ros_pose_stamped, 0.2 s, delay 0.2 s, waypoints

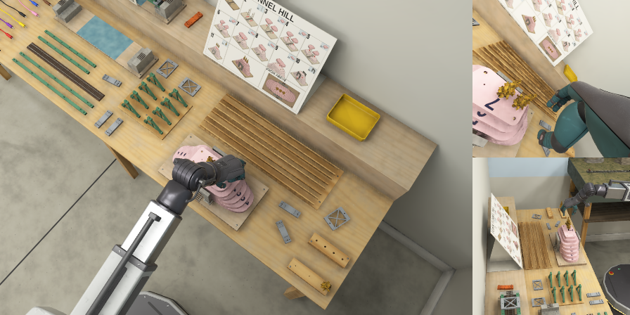R 737 57 216, -1 -23 -97, 100 -5 0, 46, tips 15 17 122, 24 78 123, 6 78 123, -9 31 76, -18 32 68. Base. Camera 459 -206 1386, 27 23 -93, 66 -75 0
pose: {position: {x: 0.7366, y: 0.0572, z: 0.2160}, orientation: {x: 0.720, y: 0.684, z: -0.085, w: 0.080}}
gripper: {position: 0.0457}
thumb: {thumb_x: 0.0151, thumb_y: 0.0172, thumb_z: 0.1221}
index: {index_x: 0.0243, index_y: 0.0780, index_z: 0.1228}
middle: {middle_x: 0.0063, middle_y: 0.0778, middle_z: 0.1229}
ring: {ring_x: -0.0087, ring_y: 0.0314, ring_z: 0.0757}
little: {little_x: -0.0178, little_y: 0.0317, little_z: 0.0677}
base: {forward: 0.0000, left: 0.0000, turn_left: 0.000}

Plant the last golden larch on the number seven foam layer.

pose: {position: {x: 0.7299, y: -0.0622, z: 0.1848}, orientation: {x: 0.775, y: 0.620, z: -0.095, w: 0.074}}
gripper: {position: 0.0461}
thumb: {thumb_x: 0.0152, thumb_y: 0.0173, thumb_z: 0.1221}
index: {index_x: 0.0243, index_y: 0.0782, index_z: 0.1231}
middle: {middle_x: 0.0062, middle_y: 0.0779, middle_z: 0.1228}
ring: {ring_x: -0.0089, ring_y: 0.0315, ring_z: 0.0780}
little: {little_x: -0.0174, little_y: 0.0324, little_z: 0.0694}
base: {forward: 0.0000, left: -0.0002, turn_left: 0.000}
